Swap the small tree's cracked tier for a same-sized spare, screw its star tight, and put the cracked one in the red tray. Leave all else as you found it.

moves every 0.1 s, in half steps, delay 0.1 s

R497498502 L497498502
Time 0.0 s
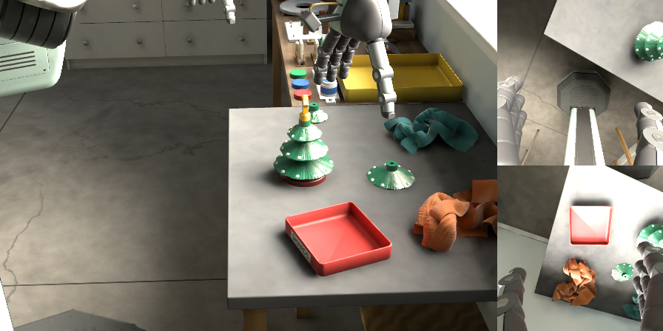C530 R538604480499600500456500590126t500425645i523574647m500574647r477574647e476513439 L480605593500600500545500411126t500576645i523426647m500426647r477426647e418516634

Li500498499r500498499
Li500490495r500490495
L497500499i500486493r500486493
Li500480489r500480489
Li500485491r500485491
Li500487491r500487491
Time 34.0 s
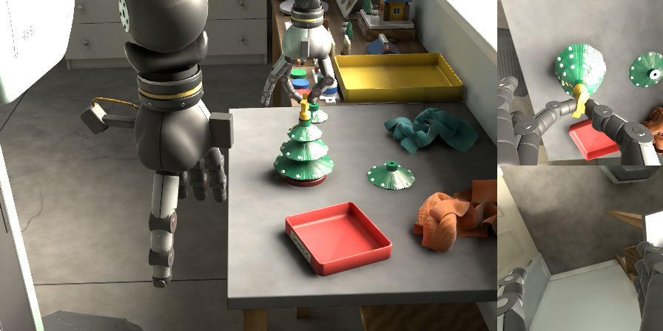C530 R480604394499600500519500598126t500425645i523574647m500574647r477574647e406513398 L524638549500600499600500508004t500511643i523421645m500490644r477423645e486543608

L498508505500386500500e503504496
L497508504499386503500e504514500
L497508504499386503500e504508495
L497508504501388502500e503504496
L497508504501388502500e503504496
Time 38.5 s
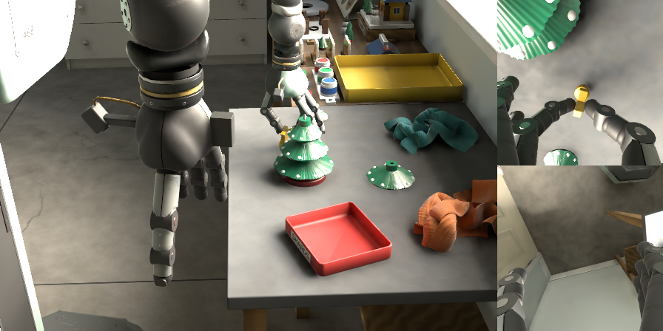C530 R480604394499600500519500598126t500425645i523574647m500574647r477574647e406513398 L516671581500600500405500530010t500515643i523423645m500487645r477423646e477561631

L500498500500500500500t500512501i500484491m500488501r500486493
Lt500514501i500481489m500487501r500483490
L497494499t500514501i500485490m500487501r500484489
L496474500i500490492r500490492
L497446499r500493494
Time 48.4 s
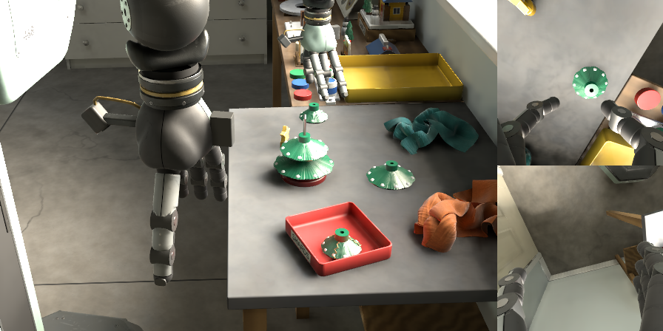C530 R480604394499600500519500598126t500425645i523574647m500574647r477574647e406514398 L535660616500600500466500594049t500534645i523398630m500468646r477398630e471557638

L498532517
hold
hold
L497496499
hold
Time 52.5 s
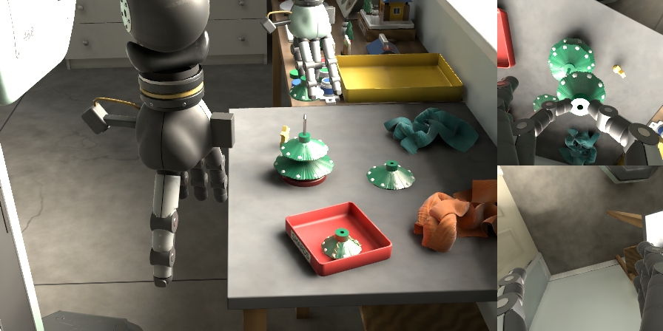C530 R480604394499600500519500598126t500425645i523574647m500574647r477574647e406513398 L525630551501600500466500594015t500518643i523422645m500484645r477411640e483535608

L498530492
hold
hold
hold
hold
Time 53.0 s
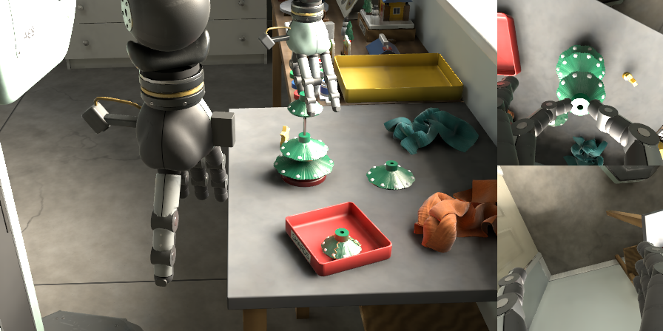C530 R480604394499600500519500598126t500425645i523574647m500574647r477574647e406514398 L524635549500600500466501594015t500518643i523422645m500484645r477411640e484538607

hold
hold
L498500505
hold
hold
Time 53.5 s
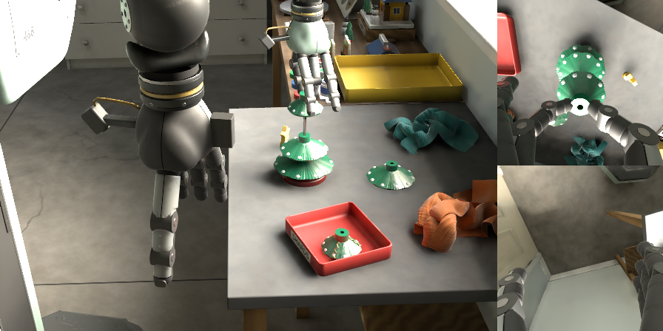C530 R480604394499600500519500598126t500425645i523574647m500574647r477574647e406514398 L524635549500600499466501594015t500518643i523422645m500484645r477411640e484538607

hold
L497500499
L499504498501500502500
L499508498
L498510501
L498510501
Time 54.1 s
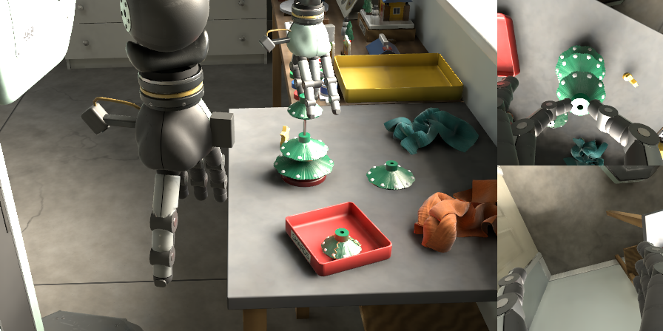C530 R480604394499600500519500598126t500425645i523574647m500574647r477574647e406514398 L524637549500600500466500594015t500518643i523422645m500484645r477411640e485539606

L498510501
L498510501
L498510501
L498510501
L497510502
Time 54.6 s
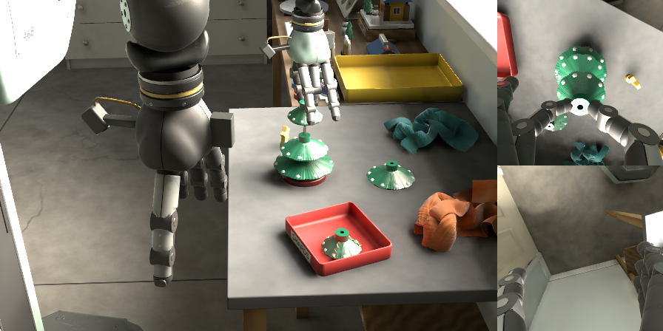C530 R480604394499600500519500598126t500425645i523574647m500574647r477574647e406514398 L524640549500600500466500594015t500518643i523422645m500484645r477411640e486541606

L497510502
L499510503
L499510503
L498510501
L498508501
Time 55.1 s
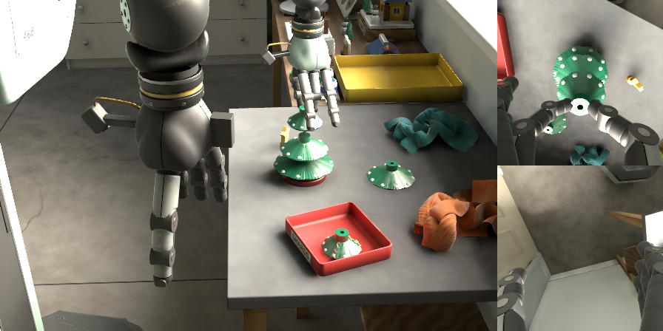C530 R480604394499600500519500598126t500425645i523574647m500574647r477574647e406514398 L524644549500600500466500594015t500518643i523422645m500484645r477411640e486542606

L498508501
L497510502
L497510502
L498510501
L498510501
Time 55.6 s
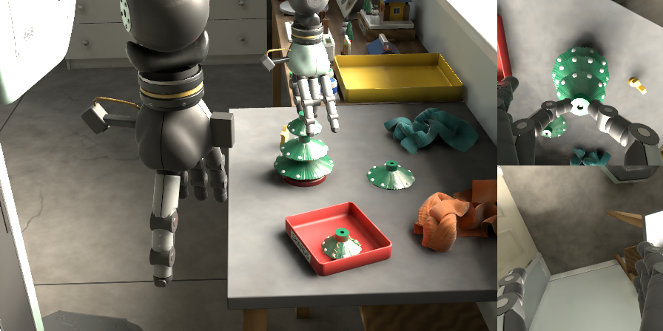C530 R480604394499600500519500598126t500425645i523574647m500574647r477574647e406514398 L524646549500600500466500594015t500518643i523422645m500485645r477411640e487544605

L499510503
L499510503
L498510501
L498508501e502498492
L498504501e502498492
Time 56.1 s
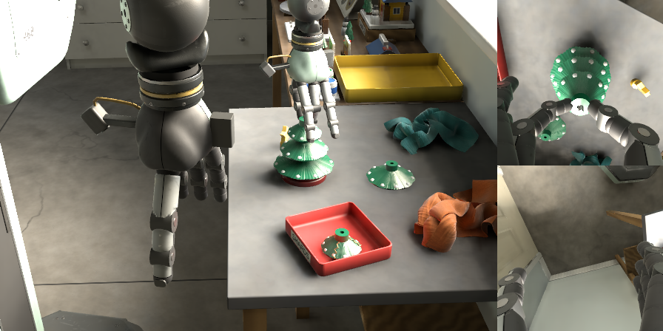C530 R480604394499600500519500598126t500425645i523574647m500574647r477574647e406514398 L524649549500600500466500594015t500518643i523422645m500485645r477411640e487545605

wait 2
Lt500476488m500538476
Lt500488495m500520491
L497498502t500501500m500501500
Lm500499500
hold
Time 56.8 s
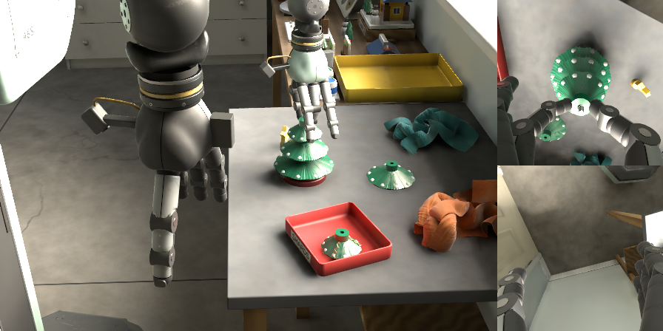C530 R480604394499600500519500598126t500425645i523574647m500574647r477574647e406514398 L524649549500600500466500594020t500520644i523422645m500483646r477411640e487545605

Lt500500499
Lt500501500m500499500
Lt500505500i500497499m500495500r500498499
L499494503t500507501i500488493m500493501r500493495
L499472503i500486492r500491493
L497448504500498500500t500503501i500486492
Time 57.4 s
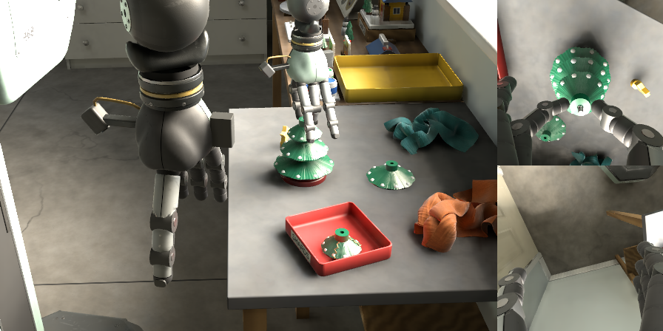C530 R480604394499600500519500598126t500425645i523574647m500574647r477574647e406513398 L524648549499600500466500594030t500525644i523416642m500477646r477408638e487544605

L493440513500488500500i500489493r500496497
L488448532500474500500i500491493r500496497
L482476563500460500500i500493494r500496497
L476506592500448500500i500495496r500496496e468510573
L470534606500442500500r500496496e462524583
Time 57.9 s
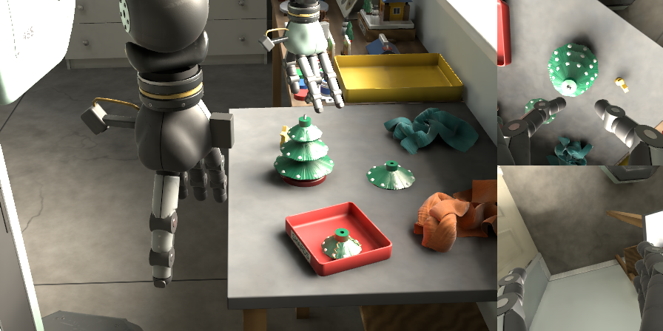C530 R480604394499600500519500598126t500425645i523574647m500574647r477574647e406514398 L522638558500600500445500584034t500527645i523400631m500475646r477401633e480541618

L470550602500440500500
L474574585500438500500
L483590560500440500500
L491586533501452502500
L495568512500464500500e510532497
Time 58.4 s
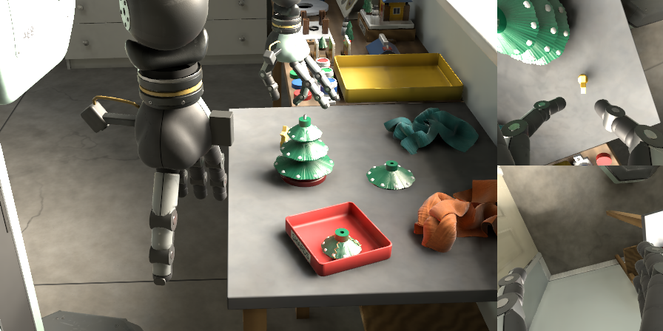C530 R480604394499600500519500598126t500425645i523574647m500574647r477574647e406514398 L515658581499600500408499539034t500527645i523398630m500475646r477398629e474554633

L498534501501480497500r500499500
hold
L496498500500500500500i500499499
hold
L498502501500502500500t500499500m500501500
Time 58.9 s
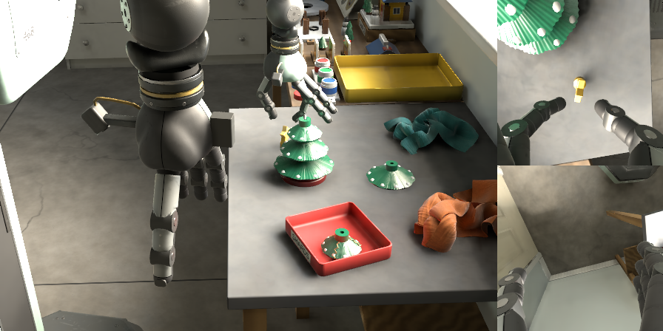C530 R480604394499600500519500598126t500425645i523574647m500574647r477574647e406514398 L515663581500600500405500530034t500527645i523398629m500475646r477397629e475556632

L501514502500512500500t500495500m500505500
L501526502498522501500e508520493
L500534500498520501500t500495500m500505500e506532499
L500532500499514498500t500495500m500505500
L498526501t500495500m500505500
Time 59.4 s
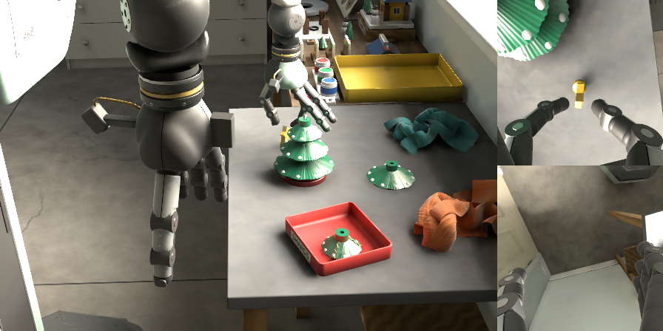C530 R480604394499600500519500598126t500425645i523574647m500574647r477574647e406513398 L516670581499600500410500543022t500521645i523397629m500481646r477397629e476561632

L498514501500502500500t500495500m500505500
L498506501t500495500m500505500
Lt500495500m500505500
Lt500495500m500505500
Lt500495500m500505500
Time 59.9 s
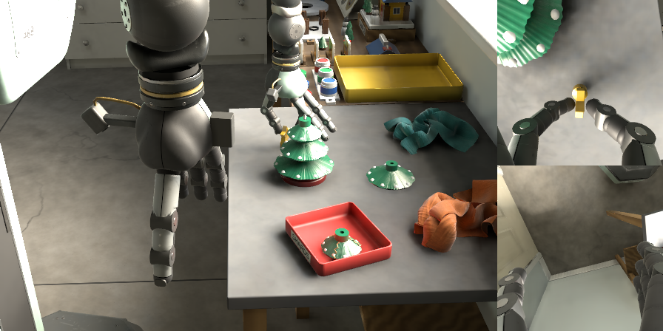C530 R480604394499600500519500598126t500425645i523574647m500574647r477574647e406513398 L516672581499600500410499544009t500515645i523397629m500488647r477397629e477562631

Lt500500501m500501500
Lt500490496i500503503m500517492r500503502
Lt500480489i500506505m500532481r500506505
L498496501t500472483i500506505m500540471r500506505
L498480501500498500500i500506505r500506505
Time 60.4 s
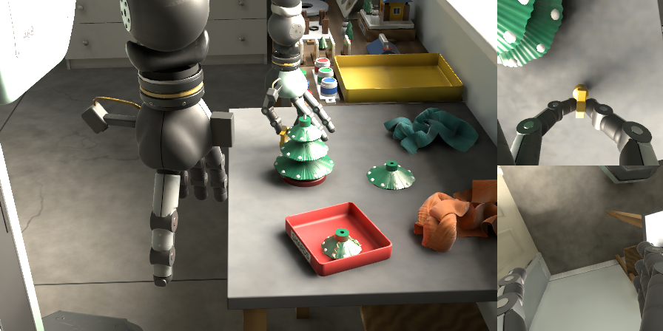C530 R480604394499600500519500598126t500425645i523574647m500574647r477574647e406514398 L516672581499600500410500544004t500512644i523401632m500491646r477401632e477562631

L498456497500492500500t500473484i500506505m500540472r500506505
L501420486500480500500i500506505r500507505
L506394469500470500500i500507505m500540471r500507504e503448485
L514386444500464500500r500506504e517440461
L520392420500462500500r500507504e529444440
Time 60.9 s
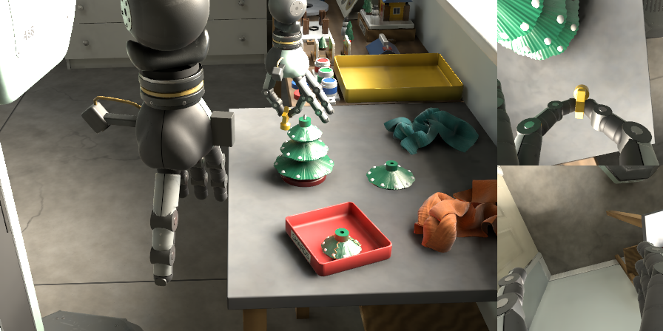C530 R480604394499600500519500598126t500425645i523574647m500574647r477574647e406513398 L518650574500600499403500525003t500511644i523410640m500491646r477412640e477551629

L524406404501460502500i500502501r500507504e537446419
L526420399501462502500e536442404
L521440410500470500500i500502501r500504502e526448412
L516460434500478500500i500503502r500503501e518466433
L507480467500488500500
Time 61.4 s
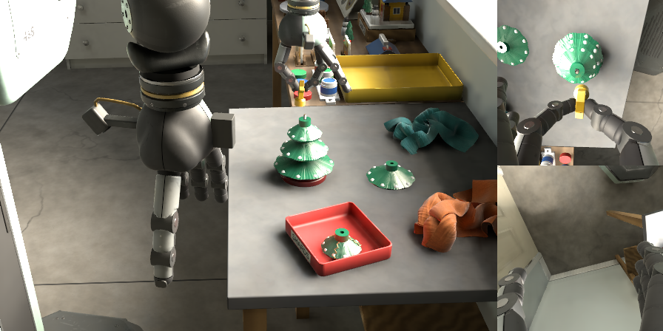C530 R480604394499600500519500598126t500425645i523574647m500574647r477574647e406513398 L524632552500600500400500496003t500511644i523413641m500491646r477419644e484538609

Li500503501r500502501
L499498503i500501500r500502501
Li500501500
L498500501i500504502
L498504501
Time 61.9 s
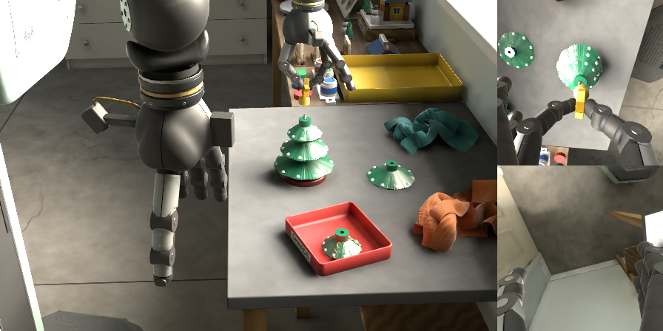C530 R480604394499600500519500598126t500425645i523574647m500574647r477574647e406514398 L524630549500600500400500493003t500511644i523416643m500491646r477422645e484537607

L499508503
L500510504
L500510504
L501510502
L501510502
